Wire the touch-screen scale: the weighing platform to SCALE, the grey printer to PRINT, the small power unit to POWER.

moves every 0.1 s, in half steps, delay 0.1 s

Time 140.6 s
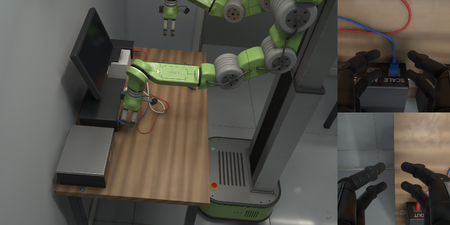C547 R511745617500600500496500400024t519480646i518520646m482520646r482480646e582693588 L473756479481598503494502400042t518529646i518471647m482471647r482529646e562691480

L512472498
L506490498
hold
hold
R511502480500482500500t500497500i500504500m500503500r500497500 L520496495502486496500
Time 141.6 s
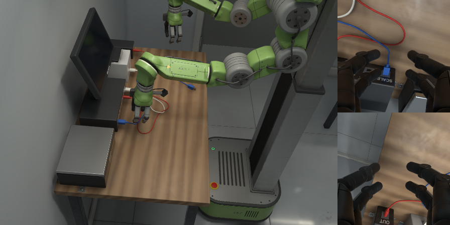C547 R517747604500600500538500408043t519470646i518530647m482529646r482471646e590695583 L485748476486599502519505402042t518529646i518471647m482471647r482529646e571689479

R539512415498414500500 L544492488502466490500
R539512415498416500500 L544492488502466490500
R539512413498416500500 L546492488502466490500
R541512413498416500500 L549492486500466490500
R539510413498416500500 L549492486500466492500
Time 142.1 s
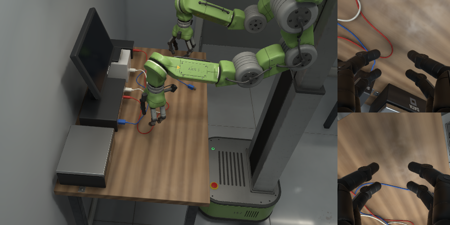C547 R527750580500600500594500465045t519470646i518531647m482530646r482470646e603699579 L497746473494600501550504413042t518529646i518471647m482471647r482529646e578687479

R539512415498416500500 L542492488500468492500
R539512415498416500500 L526494493500482494500
R539512413498414498500
R537512413498414498500
R537510417498418500500
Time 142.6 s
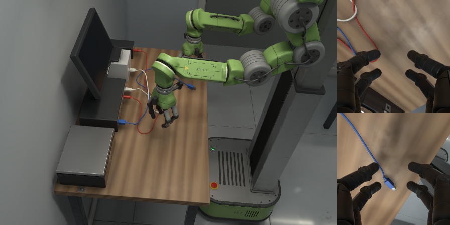C547 R537753556500600501589500545045t519470646i518531647m482530646r482469646e609701581 L506744470499600501567501426042t518529646i518471647m482471647r482529646e583685479

R531508431498434500500
R522506451498454500500
R513502474496476500500 L504498500500498500500
Re496510498
R500500500498500498500
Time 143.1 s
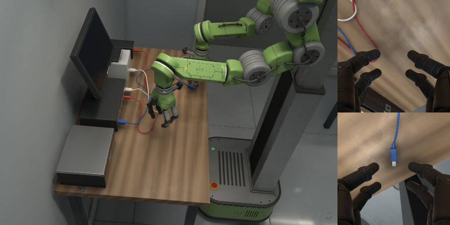C547 R544755540500600500554500584045t519469646i518531647m482530646r482469646e608702582 L506744470500600501568501426042t518529646i518471647m482471647r482529646e583685479

hold
R502500500500500500500
hold
Rt500502500i500497500m500498500r500502500
R504508502t500508500i500492500m500492500r500508500
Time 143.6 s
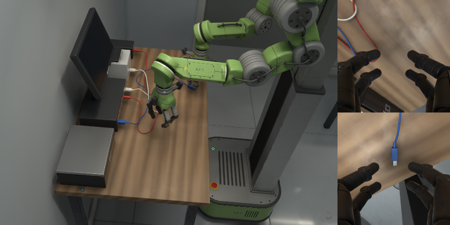C547 R544755540500600500553500585045t519469646i518531647m482530646r482469646e608703582 L506744470500600501568500426042t518529646i518471647m482471647r482529646e583685479

R502520502t500501500i500498500m500498500r500502500
R502528502t500505499i500491498m500492498r500509498
R502532504502498502500t500503500i500496500m500497500r500503500
R502530502m500497501r500504501
R504528502t500503501i500497501m500498501r500503501
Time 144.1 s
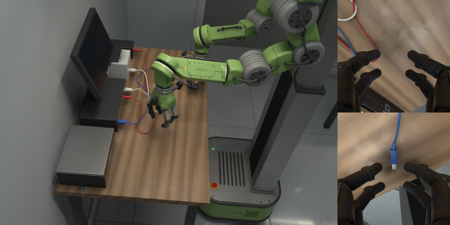C547 R544761541500600500553500585031t519476646i518523646m482523645r482477645e608704582 L506744470500600501568500426042t518529646i518471647m482471647r482529646e583685479

R504524502t500501500i500498500m500498500r500502500
R502518502t500507498i500489497m500490497r500510497
R502512500t500502500i500498500m500498500r500502500
R502508500t500506499i500493498m500493498r500508498
Rt500498501i500504501m500503501r500496501
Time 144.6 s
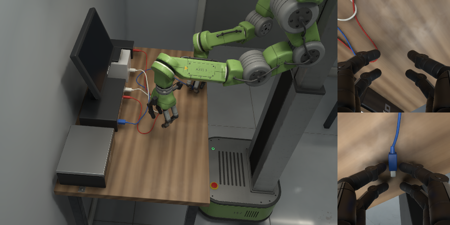C547 R544767541500600501552499585018t519482645i518516645m482517645r482484645e609706583 L506744470500600501568500426042t518529646i518471647m482471647r482529646e583685479

Ri500504501m500503501
hold
Rr500498501
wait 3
R502500502
hold
hold
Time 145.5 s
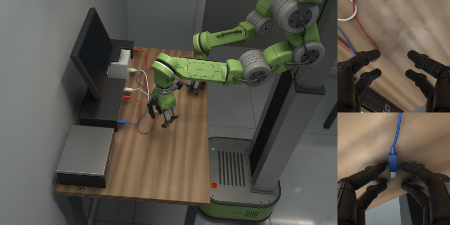C547 R544768541500600501552500585023t519480646i518520646m482520646r482480647e609706583 L506744470500600501568500426042t518529646i518471647m482471647r482529646e583685479

hold
Rt500505500i500496500m500496500r500505500
R502502500
Rt500505500i500496500m500496500r500505500
Rt500505500i500496500m500496500r500505500
Rt500505500i500496500m500496500r500505500
Rt500505500i500496500m500496500r500505500
